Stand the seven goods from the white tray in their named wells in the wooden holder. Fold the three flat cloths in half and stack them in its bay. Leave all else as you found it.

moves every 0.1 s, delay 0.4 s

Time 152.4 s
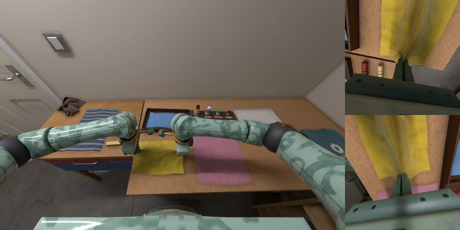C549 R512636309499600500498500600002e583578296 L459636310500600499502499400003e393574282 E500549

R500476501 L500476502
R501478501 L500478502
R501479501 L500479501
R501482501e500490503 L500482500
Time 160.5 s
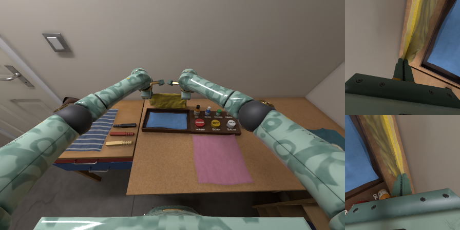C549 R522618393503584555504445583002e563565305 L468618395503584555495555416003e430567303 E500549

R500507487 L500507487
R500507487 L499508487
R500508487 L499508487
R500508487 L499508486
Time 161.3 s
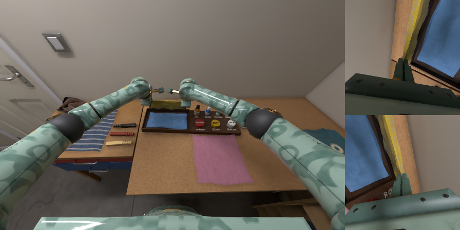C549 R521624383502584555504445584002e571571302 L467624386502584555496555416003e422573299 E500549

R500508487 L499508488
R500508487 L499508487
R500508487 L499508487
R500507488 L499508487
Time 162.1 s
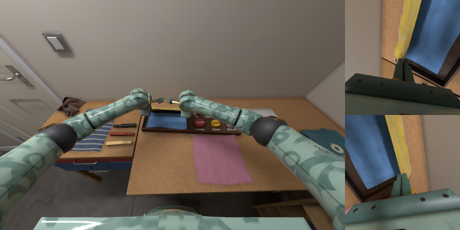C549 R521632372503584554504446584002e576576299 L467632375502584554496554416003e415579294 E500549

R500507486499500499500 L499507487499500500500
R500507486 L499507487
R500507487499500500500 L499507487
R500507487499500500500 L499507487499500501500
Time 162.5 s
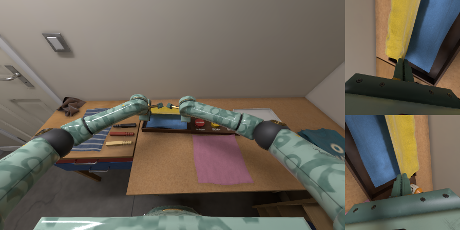C549 R520636366502585553504447585002e579579297 L466636368502585553496553415003e412582291 E500549

R500506488499500500500 L499505487
R500505489499500500500 L499505488499500500500
R500504490 L499505490
R500504491499501500500 L499504492499500500500
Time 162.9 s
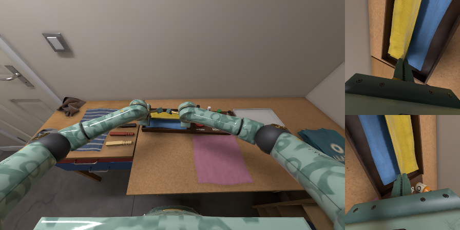C549 R520639360503585552504448585002e580581295 L466639363503585552496552415003e410583289 E500549

R500503493 L499503493
R500502495 L499502494
R500501496 L500501496
L500501498
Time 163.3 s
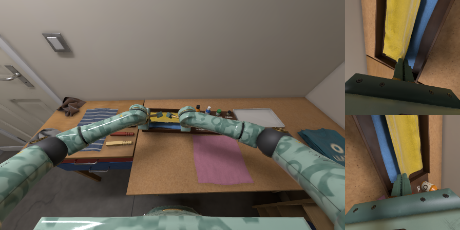C549 R520641355502586551504449586002e581583294 L466641358502586551496551414003e409585286 E500549

R501500499
hold
R500500499
hold
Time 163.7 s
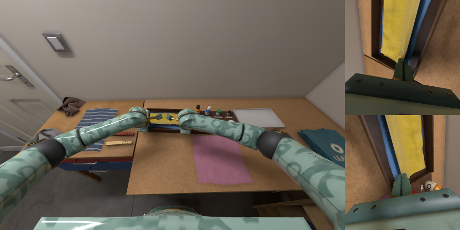C549 R520642353503586550504450586002e582584293 L466642356502586550496550414003e408585285 E500549

R500500500500500500516 L499499499500500500516
hold
R500499499
hold
hold
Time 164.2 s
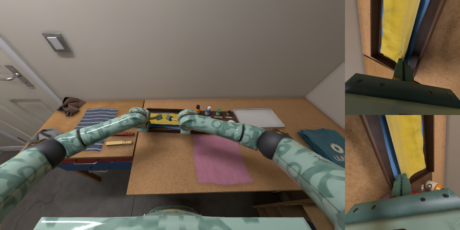C549 R520643353503586550504450586002e582584293 L466643356502586550496550414003e408585285 E500549

L501500500
hold
hold
hold
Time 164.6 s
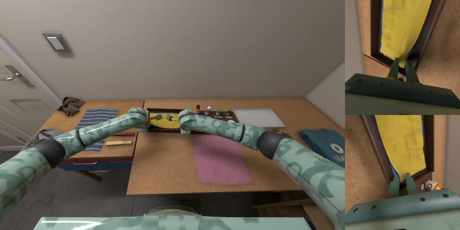C549 R520643353503586550504450586018e582584293 L466643356502586550496550414019e407585285 E500549

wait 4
R499497499 L500497498
R499495497 L500495497e497495502
R500492496 L499493496
R500490494 L499490494499500500500
R499486492499500500500e504493503 L499486491
R499483490497500500500 L499482489498500500500
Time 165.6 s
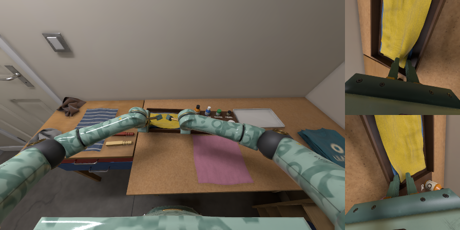C549 R520642352502586550504450586018e582584293 L466642355502586550496550414019e407585285 E500549

R499480489495499500500 L499480488495500501500
R499479488493500500500 L499479488493500501500
R500480489493500500500 L500480489493500500500
R500482490493500500500 L500482490493500500500
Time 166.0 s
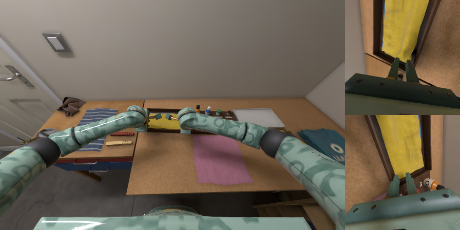C549 R519637350502587549504451587018e583583293 L465637352502587549496549413019e405583285 E500549

R500485491494500500500 L499485491493500501500
R499488493495500500500 L499488493495500501500
R500492495496500500500 L500491496497500500500
R500495497 L500495497498500500500
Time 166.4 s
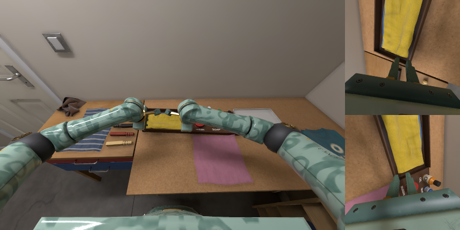C549 R519628345502591541504459591018e585579295 L465629347502591541496541409019e403579287 E500549

R500498499499500500500
R500499499 L500499499499500500500
hold
hold
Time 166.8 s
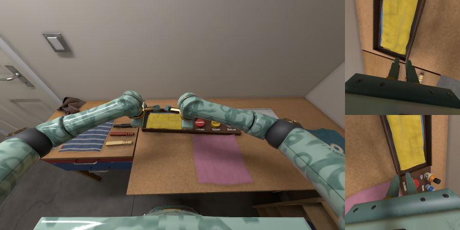C549 R519624342502594535504465594018e585576297 L465624345501594535495535406019e402576289 E500549

R503500498499501500526 L504500497500499500525
R508500495 L508500495499499500500
R514501491498500500500 L514501491497500500500
R519502487496500500500 L519502487496500500500
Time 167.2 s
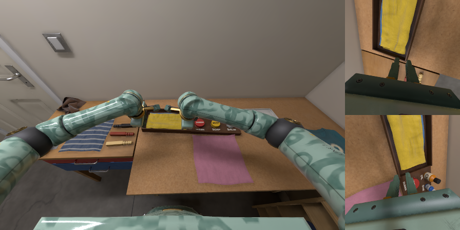C549 R519623342502594534504466594018e585575297 L465624345501594534495534406019e402575289 E500549

R526502483495500500500 L526502482495499500500
R531503480494499501500 L532502478494499500500
R535504477492499501500 L536503476493500500500
R538504476492500500500 L537503475492500500500
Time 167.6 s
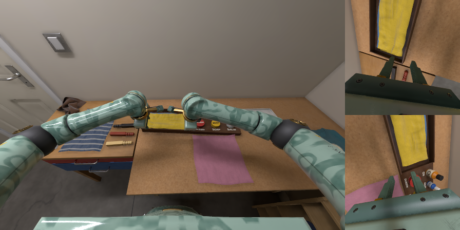C549 R523624339502595531504469595044e588575296 L469624342501595531496531405044e405575291 E500549

R539504477493500500500 L538503476492500500500
R539504477493499500500 L539504476493500500500
R540505480493499500500 L540505478494499500500
R541507483494499499500 L541506481495499500500
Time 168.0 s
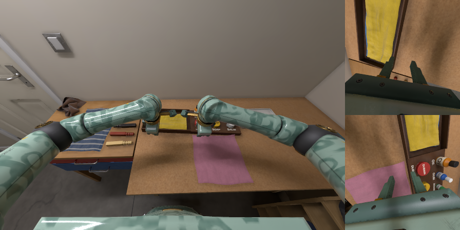C549 R537625330501598522504478598044e601574290 L483625332501598522497522402044e414576295 E500549

R542507484495499499500 L542507482496499500500e540505502
R542507485495499500500 L542506483496499500500e541506499
R540507485496499500500 L540506483496499500500
R538506486496499500500 L538506484496499500500
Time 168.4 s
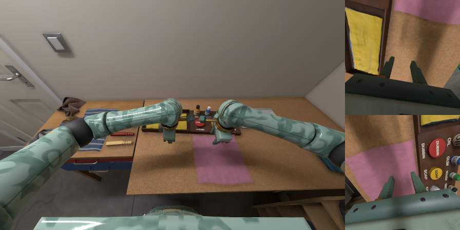C549 R555627321500599512503488599044e616571280 L501628323500599512498512401044e429577299 E500549

R533505488496499500500 L533505486497499499500
R529505490497500500500 L529504488497499499500
R523504492498500499500 L523503490
R518503493498499499500 L518503492498500500500
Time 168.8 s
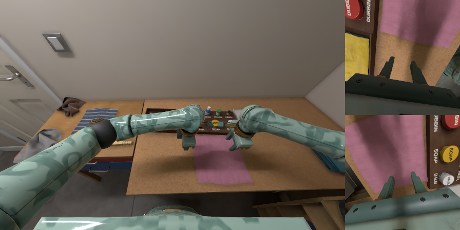C549 R575631313500600505501495600044e629565264 L521631314499600504500504400044e451578299 E500549

R512501495 L512502495
R508501497499500500500 L508501497
L503500498500500499500
R501500499
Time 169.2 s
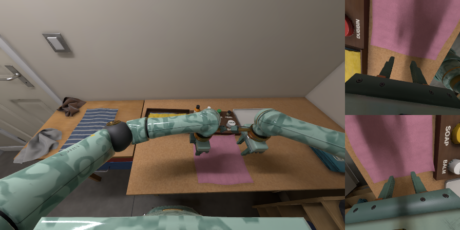C549 R585632310500600501501499600044e632562258 L531633310499600501501501400044e460578297 E500549

hold
hold
R500504500 L500504500
R500508500 L500508500
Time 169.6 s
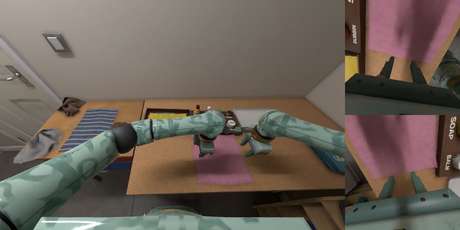C549 R588633309500600500500500600044e634560256 L534633309500600500501500400044e464578296 E500549

R499513500 L500513500
R499516500 L500516499
R500516500 L500516499
R500515500 L500515500
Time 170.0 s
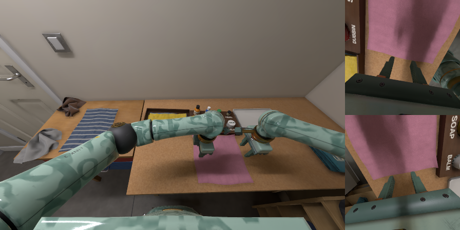C549 R588635309500600500500500600044e633561256 L534635309500600500501500400044e463579295 E500549

R500514500 L500514499
R500512499 L500512499
R500510499 L499511500
R500510500 L499510500500501500500
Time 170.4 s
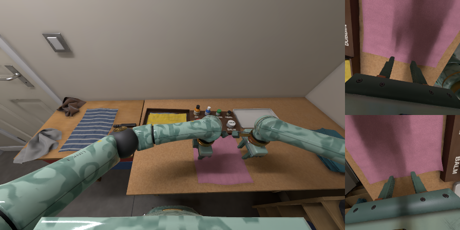C549 R588641309500600500500500600044e632564257 L534641309500600500501500400044e464582293 E500549

R499509500 L500508500
R499507500 L500506500
R500505500 L500505499
R500504500 L500504500
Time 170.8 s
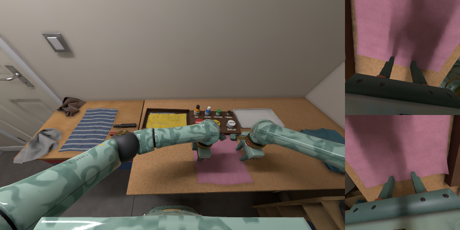C549 R588647309500600500500500600044e631566257 L534647309500600500500500400044e465584292 E500549

R500503499 L500503500
hold
L500501499
hold
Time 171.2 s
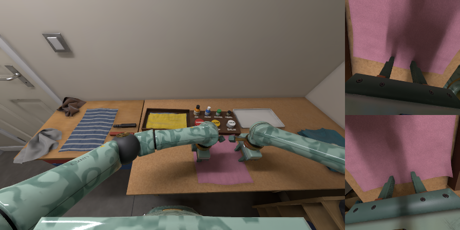C549 R588650309500600500500500600044e631568257 L534650309500600500500500400044e465585291 E500549

hold
R500502500500500500495 L500501500500500500495
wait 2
R500502500501500501495 L500501500500500500495
hold
R500502500500500500497 L500501500500499500497
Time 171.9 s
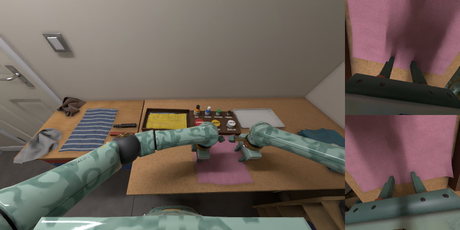C549 R588650309500600500500500600043e630568258 L534650309500600500500500400042e466586290 E500549

hold
hold
hold
hold
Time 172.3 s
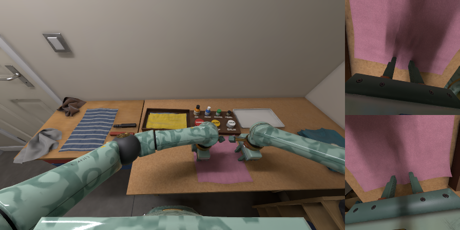C549 R588650309500600500500500600035e631568257 L534650309500600500500500400034e466586290 E500549

R500501501501500500495 L500501500500500500495
hold
R500502501501500500495 L500501500501500500495
hold
R500502500500500500497 L500501500500500500497
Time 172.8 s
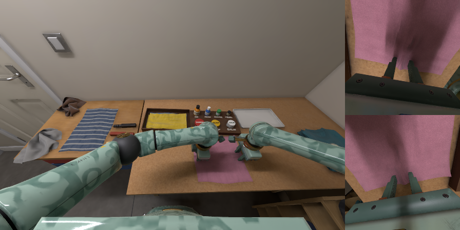C549 R588650309500600500500500600027e631568258 L534650309500600500500500400026e466586290 E500549

hold
hold
hold
hold
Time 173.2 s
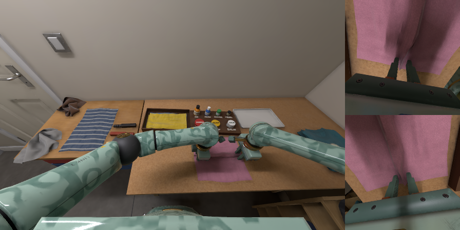C549 R588650309500600500500500600020e631568258 L534650309500600500500500400018e466586290 E500549

hold
R500501501501500500494 L500501501500500500494
hold
R500502500500500501495 L499501500500500500496
hold
R501501501500500500497 L500501500500500500497
hold
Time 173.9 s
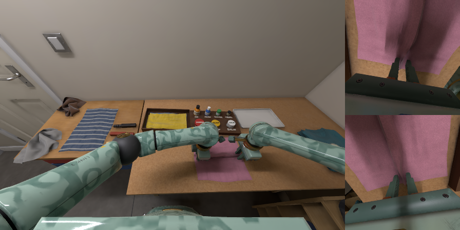C549 R588650309501600500500500600014e631568258 L534650309500600500500500400013e466586290 E500549

R500501500500500500497 L500501500500500500497
hold
hold
R500501500501500500504 L500501500500500500504
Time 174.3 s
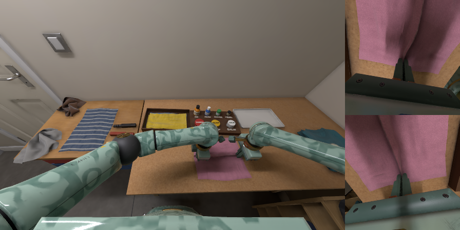C549 R588650309500600500500500600003e631568258 L534650309500600500500500400003e466586290 E500549

hold
R500502500500500500500
hold
hold
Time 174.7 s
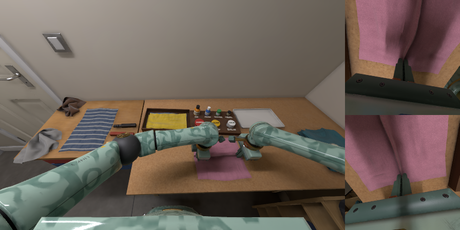C549 R588650309500600500500500600002e631568258 L534650309499600500500500400002e466586290 E500549

hold
R500499500 L500498500
R500496500 L500495500
R501490500 L500490500
R500484499 L499485499
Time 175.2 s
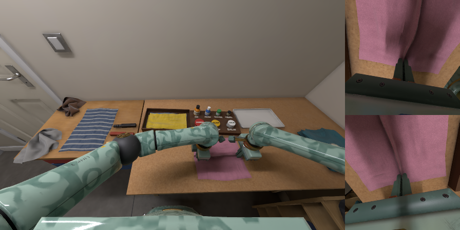C549 R588650309500600500500500600002e631568258 L534650309499600500500500400002e466586290 E500549

R500481499 L499481499
R500479499 L499478500
R500477500 L500477500
R500476500 L500477500
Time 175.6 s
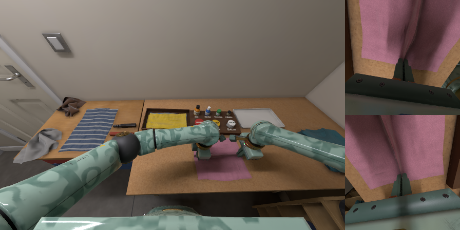C549 R588647309500600500500500600002e631567257 L534647309500600500500500400002e465585291 E500549

R500476499 L499477499500500500500
R500477499 L499476499
R500477500 L500477500
R500477500 L500477500
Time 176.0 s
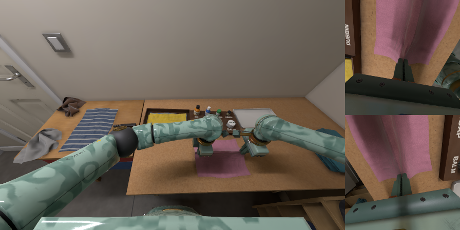C549 R588638309500600500500500600002e633563256 L534638309500600500500500400002e464581294 E500549

R500477500 L500477499
R500477499 L499477499
R500478499 L500478499
R500480500 L500480500
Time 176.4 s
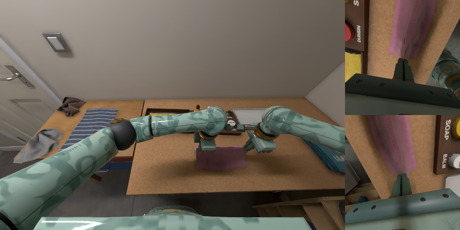C549 R588626309500600500500500600002e635558255 L534626309500600500500500400002e463575298 E500549

R500483500 L500483500e501492503
R500486500 L499486500
R500491500 L499490499
R500494499 L500494500
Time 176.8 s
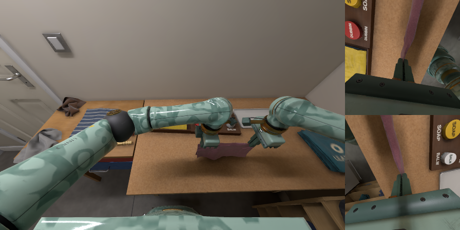C549 R588617309500600500500500600002e635555255 L534617309500600500500500400002e463570300 E500549

hold
hold
hold
hold
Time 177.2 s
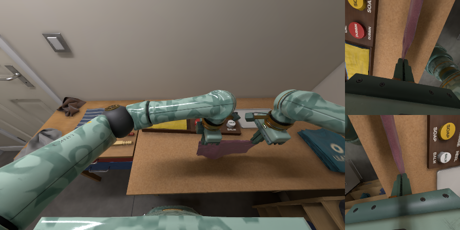C549 R588612309500600500500500600002e636553255 L534612309500600500500500400002e463566302 E500549

hold
hold
L499499499
hold
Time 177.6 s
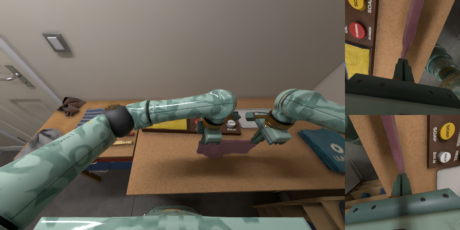C549 R588612309500600500500500600002e636553255 L534612309500600500500500400002e463566302 E500549

hold
L500500500
hold
hold
hold
